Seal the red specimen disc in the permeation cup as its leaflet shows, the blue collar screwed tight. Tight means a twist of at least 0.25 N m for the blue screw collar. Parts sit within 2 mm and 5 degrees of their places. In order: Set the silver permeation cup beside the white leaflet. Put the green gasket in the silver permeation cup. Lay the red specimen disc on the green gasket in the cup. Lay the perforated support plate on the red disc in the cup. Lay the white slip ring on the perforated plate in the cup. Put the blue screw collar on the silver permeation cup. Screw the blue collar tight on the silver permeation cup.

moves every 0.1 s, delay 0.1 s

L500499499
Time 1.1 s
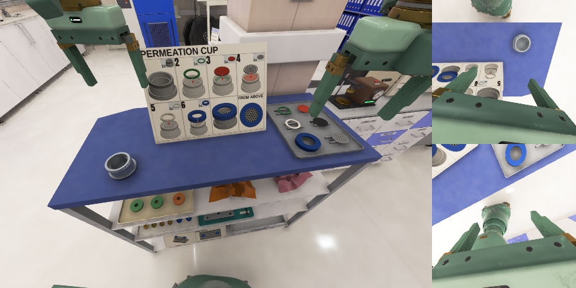C547 R557546307500600501600500493110e615513270 L444546334500600500400500506110e392511288

B501499503
R500499499 B505495510
L500500500 B510490519
B515486528
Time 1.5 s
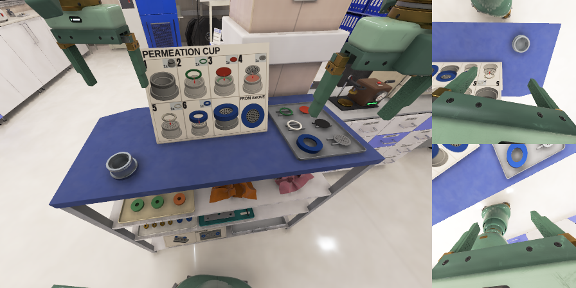C547 R557546307500600501600500493110e616513271 L444545334500600500400500506110e392511288

B519483535
B522481540
B523480543
B523480543
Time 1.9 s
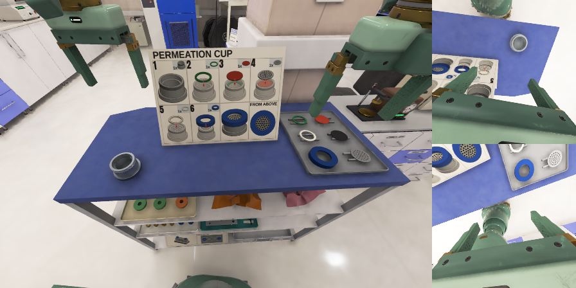C547 R557546307500600501600500493110e615513267 L444546334500600500400500506110e392511289

B522480540
B520483535
B516486528
B510490519
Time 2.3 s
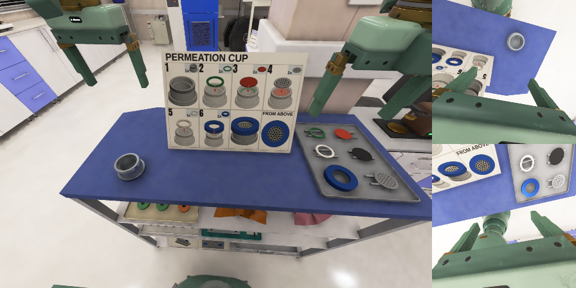C547 R557546307500600501600500493110e615513268 L444545334500600500400500506110e392511288

B505495510
hold
hold
hold
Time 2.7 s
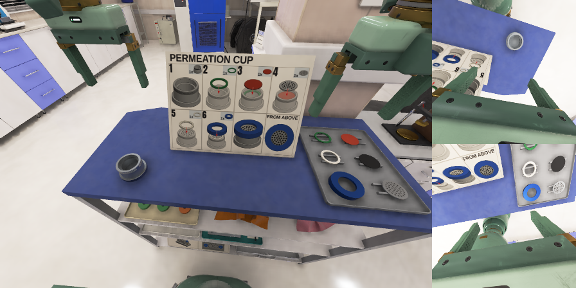C547 R557546307500600501600500493110e615513270 L444545334500600500400500506110e392511288

hold
hold
hold
R502502501500502500460 L499502499500498499480
R504505504500504500460 L498505498499495498500
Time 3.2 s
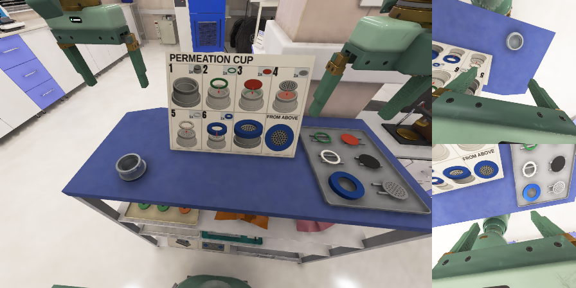C547 R557546307500600501600500493110e615513270 L444546334500600500400500506110e392511288

R508509509500508500467 L496509496498491497500
R512512513500512500500 L493512494497488496500
R515516516500516500500 L492516493496485495500
R517519518500518500500 L491519492495482495500
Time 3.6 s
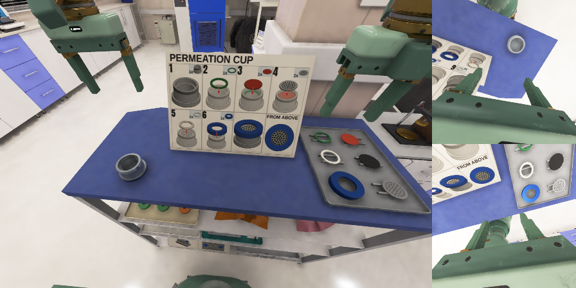C547 R560549311500600501598500482067e617515270 L442549333504600498400504494090e389513286

R518520520500519500500 L490520492495481495500
R518520520500519500500 L490519492495482495500
R518520520501519500500 L491519492494482495500
R518520520501518499500 L491519492493482495500
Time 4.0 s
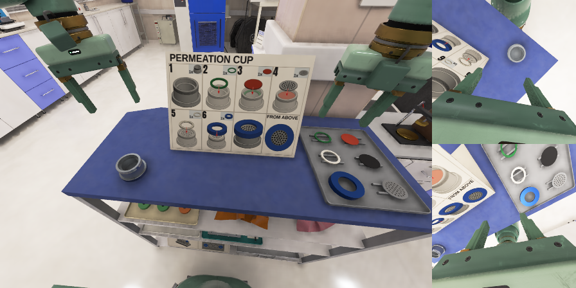C547 R567557318500600500592500460067e619521271 L439557330512599494405509471090e382518282

R518520520500518499500 L491519492493482496500
R518521520500519500500 L490519492493482496500
R518521519501519500500 L490519492492482496500
R519520519501519500500 L491519492492482496500
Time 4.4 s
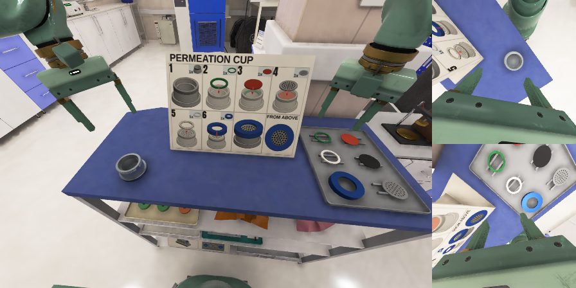C547 R575567328500600500575500434067e619526272 L435566326522597488418511443090e377523278

R518519520500518500500 L491520492492482497500
R518520520500518500500 L491520492491483497500
R518520520501519499500 L492520492491484497500
R518520520501519499500 L494519492492486497500
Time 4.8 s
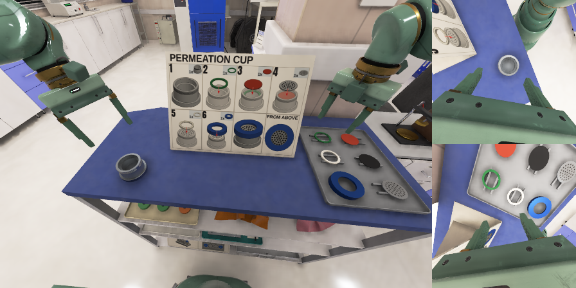C547 R583575336500600500554500416067e619531274 L431575323531594483437507423090e372529274

R518520520500519500500 L496519493494489498500
R518520520500518500500 L499517494496493499500
R517520519501518500500 L502512496498496500500
R516520518501517500500 L502508497
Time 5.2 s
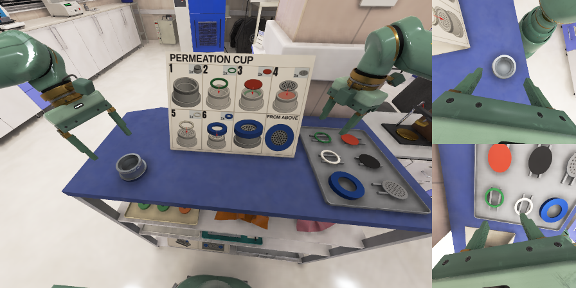C547 R590583344500600499532499405067e617535278 L429582321536591480450501414090e370533271

R513519514501514500500 L501504498
R510516511500510499500
R505511506500505499500
R502507503501502500500
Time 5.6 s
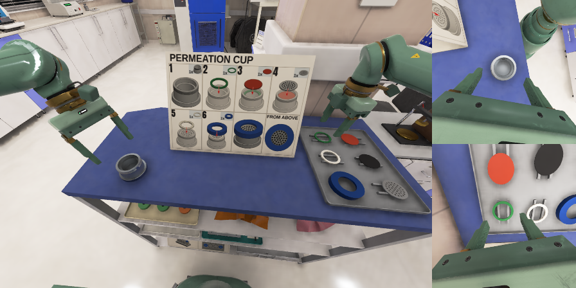C547 R596592351500600500510500400067e614540281 L430585320537591480452500412090e370534271

R501503500501501500500
hold
hold
hold
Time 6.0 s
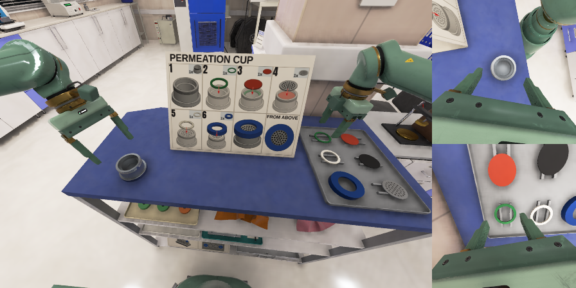C547 R597594352500600500506500400067e614541282 L430585320537591480452500413090e370534271

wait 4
L501503499
L503507498
L505512497
L506517497500500500492
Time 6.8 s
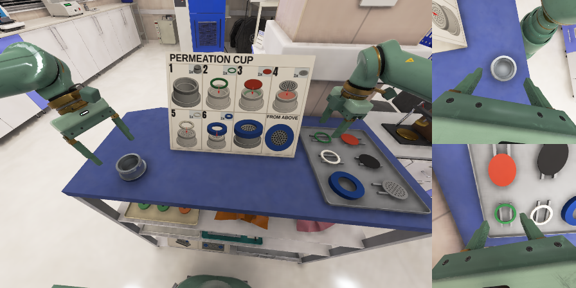C547 R597594352500600500506500400067e614541281 L430586320537591480451500413090e370534271

L507522496
L508524495500500499500
L507522495
L506518496
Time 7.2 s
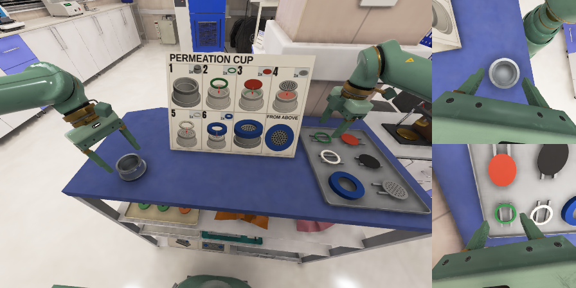C547 R597594352500600500506500400067e614541281 L433594318537591479451500413082e370537272

L504512497
L502507498
L501503498
hold
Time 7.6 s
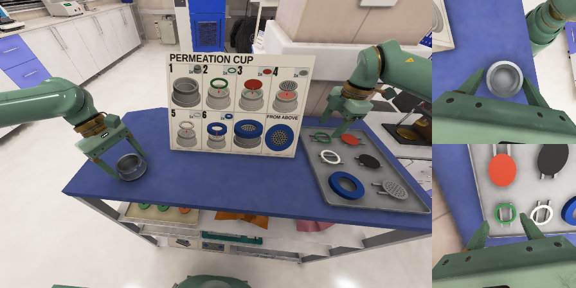C547 R597594352500600500506500400067e614541281 L435601317537590479451500413082e370539273

hold
L500499500500500500474
hold
hold
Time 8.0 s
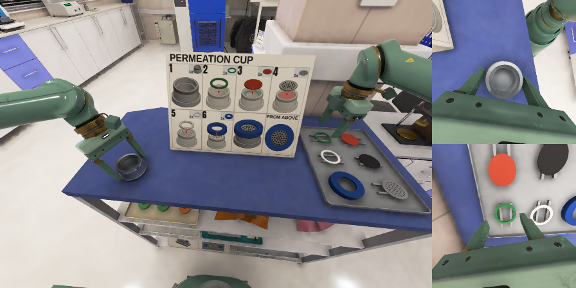C547 R597594352500600500506500400067e614541281 L435601317537590479451500413067e370539273

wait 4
L500496500
L500492500
L504484500
L509479499
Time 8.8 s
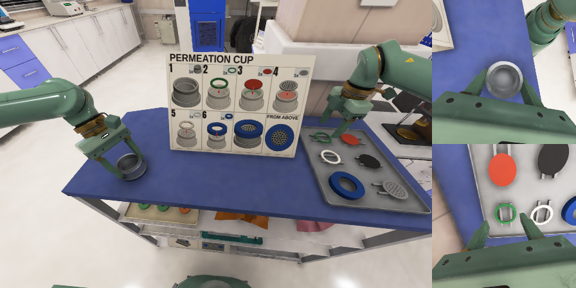C547 R597594352500600500506500400067e614541281 L435601317537591479451500413067e370539272

L520478499500500500500
L532482499
L544488499
L552494498e524489530
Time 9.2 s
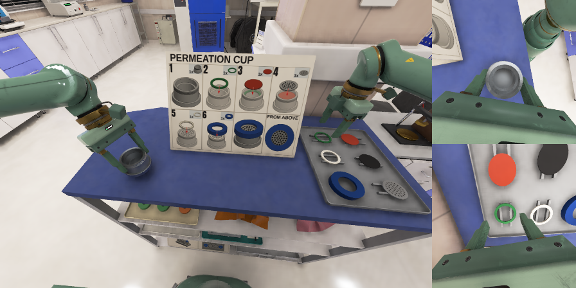C547 R598594352500600500506500400067e614541281 L441594317537591479452500412067e373535277

L556497497e530487533
R500499499 L557497497
L557497497
L557497497
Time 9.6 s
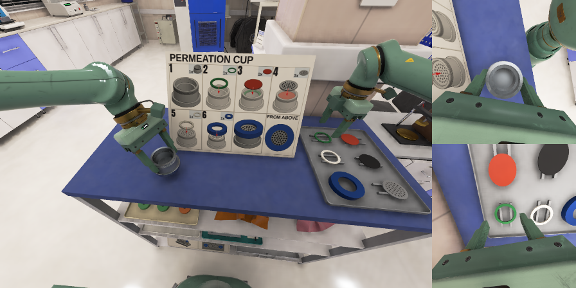C547 R597594352500600500506500400067e614541281 L466593316537591479452499413067e385531290

L556497497
L557497498
L557497498
L557497498
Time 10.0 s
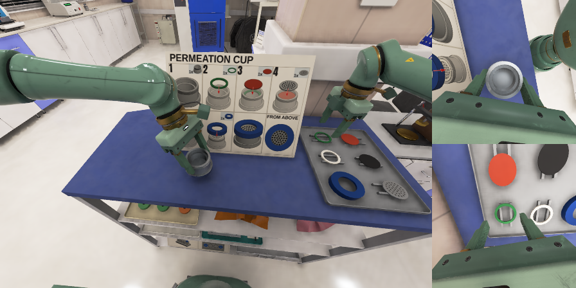C547 R597594352500600500506500400067e614541281 L490593315537591479451499413067e403529303

L557497498
L557497498
L557497498
L557497498
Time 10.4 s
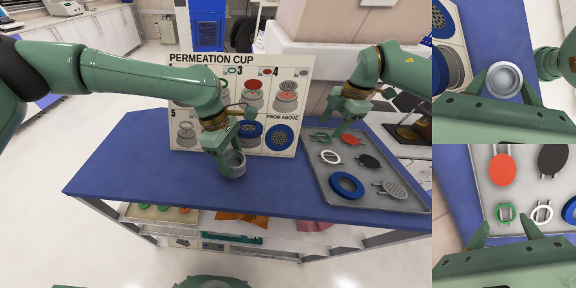C547 R597594352500600500506500400067e614541281 L514593315536591479451499413067e425528310

L557497498
L557497498
L553498498
L546500498
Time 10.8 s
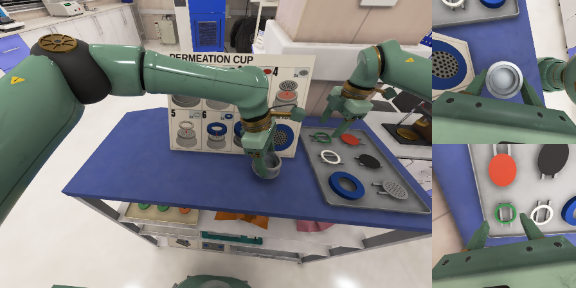C547 R597594352500600500506500400067e614541281 L535594314536591479451499413067e449530310

L534504499
L523507499
L511510500
L503510501
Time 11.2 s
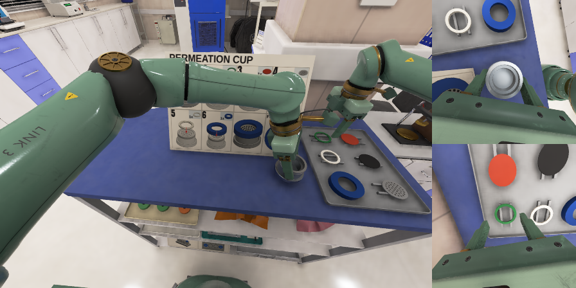C547 R597594352500600500506500400067e614541281 L553596314536591479451499413067e464534307

L499507501
L499503500
L499500500
hold
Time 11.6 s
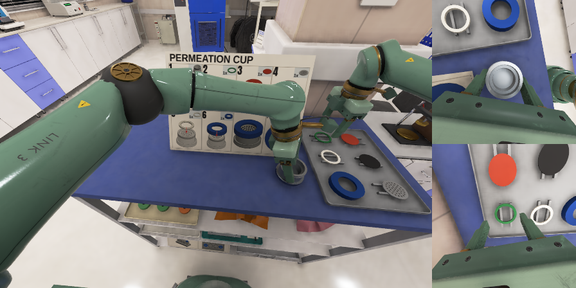C547 R597594352500600500506500400067e614541281 L555601314537591479452500413067e466537307

hold
hold
hold
hold
L499496499
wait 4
L499497499
L499498499
L499500499
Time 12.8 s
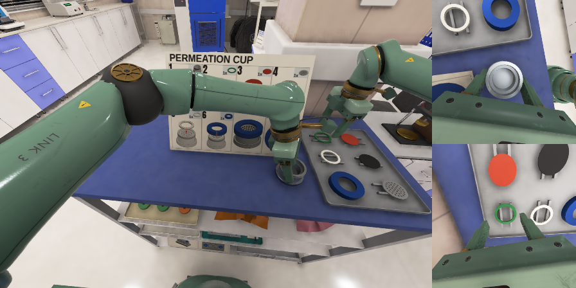C547 R597594352500600500506500400067e614541281 L555601314537591480452500412067e466537307

L499500499
L499502499
L499497499
hold
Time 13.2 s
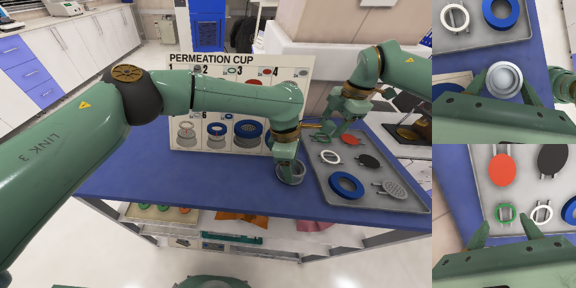C547 R597594352500600500506500400067e614541282 L555601314537590480452500412067e465538307

hold
L500497499
hold
hold
hold
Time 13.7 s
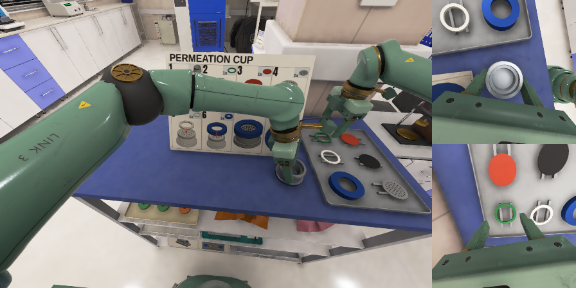C547 R597594352500600500506500400067e614541281 L555601314537591480452500412067e465538307

L500498499
hold
L499500499
L499501499
L499497499
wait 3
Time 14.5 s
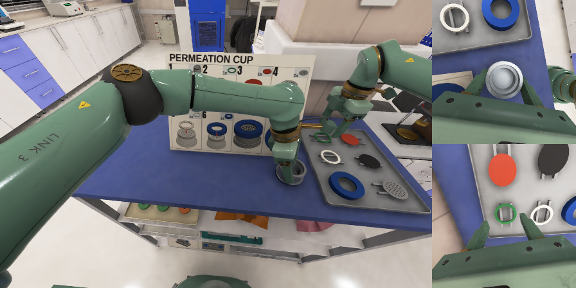C547 R597594352500600500506500400067e614541281 L555601314537591480452500412067e465538307

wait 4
L499498500
L499499500
L499501500
L499502499
L499497500
hold
hold
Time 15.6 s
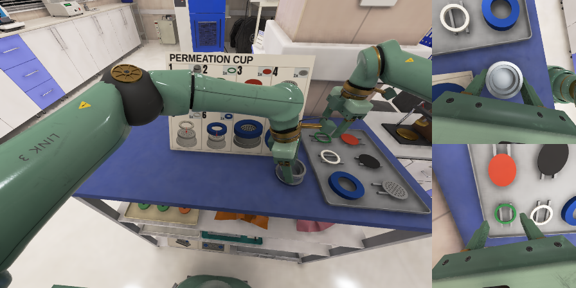C547 R597594352500600500506500400067e614541281 L555601314537591480452500413067e465538307

hold
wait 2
L500500498500500500523
hold
hold
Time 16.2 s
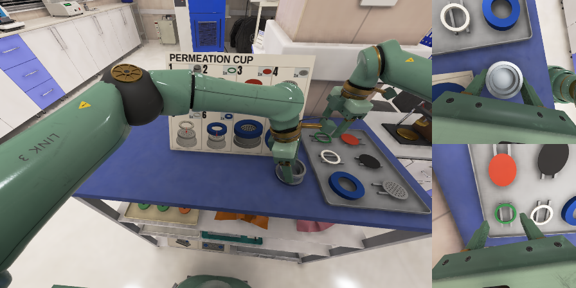C547 R597594352500600500506500400067e614541281 L555601314537591480452500412074e465538307

hold
hold
hold
R500501499 L498496501
R500503499 L497492502
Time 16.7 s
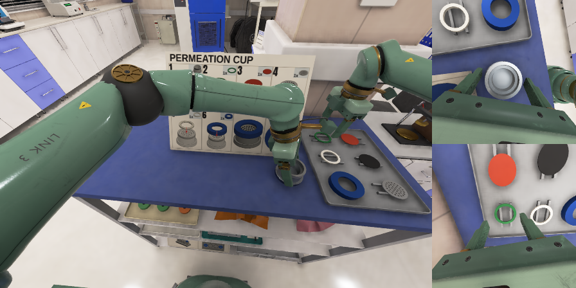C547 R597594352500600500506500400067e614541281 L555601314537591480452500412090e466538307

R499507498 L495486503
R499510498 L494483503499500500514
R499513498 L492481503498500497500
R499514498 L492482502497501494500
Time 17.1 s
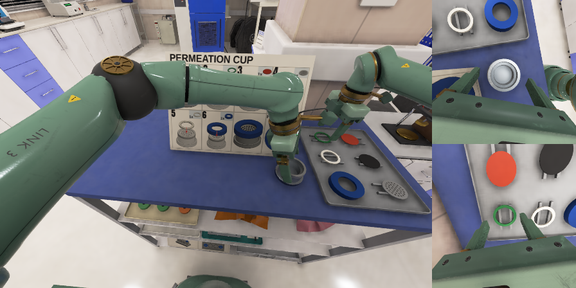C547 R597598352500600500506500400067e614542281 L553596315538590479452500412104e464535308

R499512499 L492487500496501490500
R500510499 L493492498494501487500
R500506499 L494496496493502485500
R499503499 L494498495493501483500
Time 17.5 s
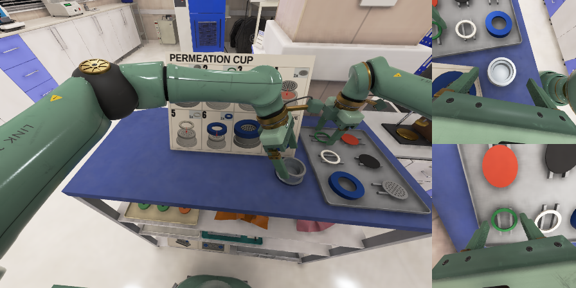C547 R597603351500600500506500400067e615545281 L549591315551582473451501413104e454537311

L494499495493500482500
R500500499500500500482 L493499495493499482500
L493499495493497483500
L493499495493496483500
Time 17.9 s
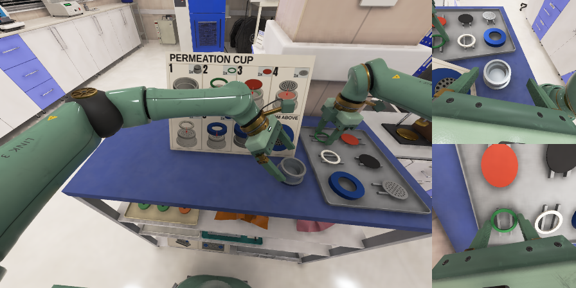C547 R597604351500600500506500400056e615545281 L547591313567566466451505413104e441550312

L493498495494494483500
L493499494495493483500
L493499494495492484500
L493499495495490485500
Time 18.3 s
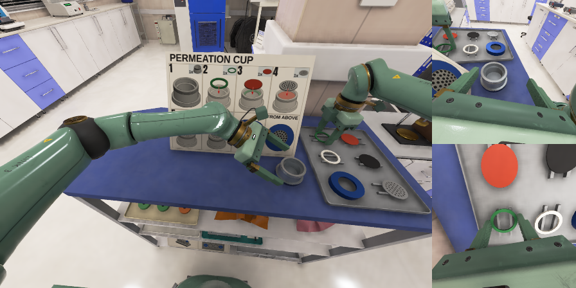C547 R597604351500600500506500400055e615545281 L544590311584544468460509409104e429564310

L493498495495488486500
L492499494495486488500
L492499493496485490500
L493498492496485492500
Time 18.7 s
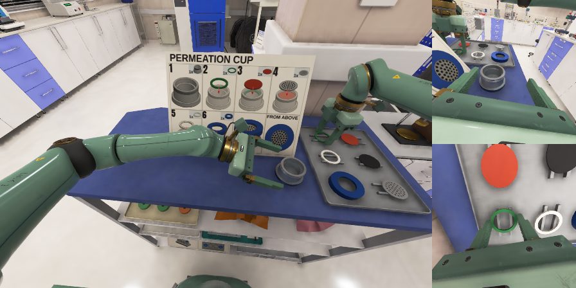C547 R597604351500600500506500400055e615545281 L541590309596523483481508402104e419574304

L494497491496485493500e494453514
L493497492496484495500e506436520
R500499500 L491498495496482499500e514441516
L490500497496481502500e517457510
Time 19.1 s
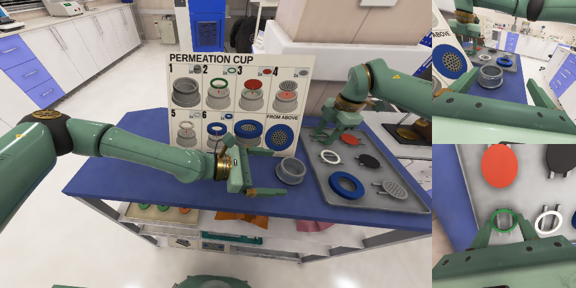C547 R597604351500600500506500400055e615545281 L538589306599514505504504400104e416559308

L491500497496482504500e518466507
L493500495496483506500
L494499494496484509500
L493499494496485510500
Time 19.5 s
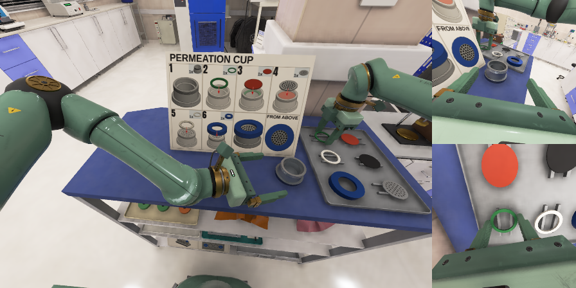C547 R597603351500600500506500400055e615545281 L534589304593521529529499404104e423543311

L494500495496487510500
L495500495496489509500
L497499496497492507500
L498499497499495505500
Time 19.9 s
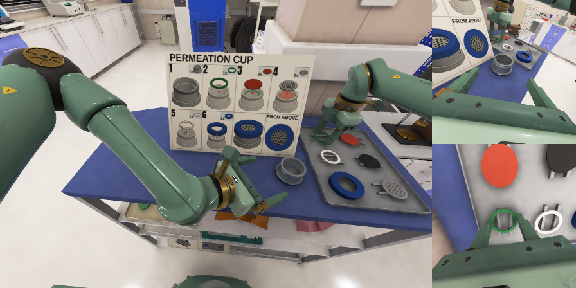C547 R597604351500600500506500400055e615545281 L531589302583535543546499411104e432533312

hold
hold
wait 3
L501499499
hold
